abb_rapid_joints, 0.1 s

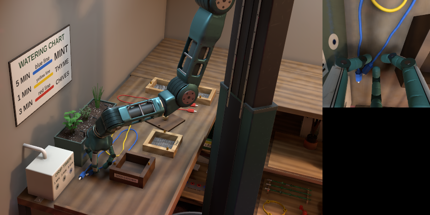R joints -3 9 77 -39 -73 -105, 452 -45 22, -1 0 -100, -43 90 0, 24, tips 0 -20 153, 18 10 152, -17 10 152. Torso joints 807. Base. Camera 837 1218 1042, -38 -78 -50, -91 41 6
MoveAbsJ [-3.2,8.6,76.8,-38.7,-72.8,-104.5], vmax, fine, tool0;
g_MoveTo 23.8;
Set_thumb [0.0,-20.3,152.6];
Set_index [17.5,10.1,152.3];
Set_middle [-17.4,10.0,152.5];
Set_torso [807.3];
Set_base [0.0,0.0,0.0];

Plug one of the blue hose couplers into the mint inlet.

MoveAbsJ [-3.1,8.8,74.7,-39.0,-71.1,-103.3], vmax, fine, tool0;
g_MoveTo 23.9;
Set_thumb [0.0,-20.1,152.8];
Set_index [17.6,10.6,152.5];
Set_middle [-17.7,10.1,152.6];
Set_base [0.2,0.0,0.0];
